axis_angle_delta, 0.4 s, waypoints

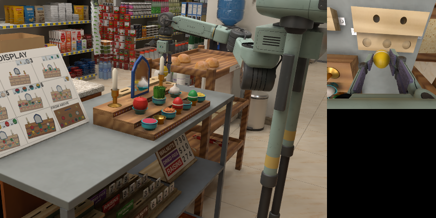R 760 -280 102, 1 0 -100, 5 -100 0, 40. Base. Camera -89 1248 475, 46 -83 -31, -87 -50 5

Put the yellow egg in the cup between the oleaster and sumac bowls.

position: -10.5 9.3 4.2; rotation: 0.01 0.03 1.00 13.9; gripper: 3.5
base: 0.0 0.0 0.0
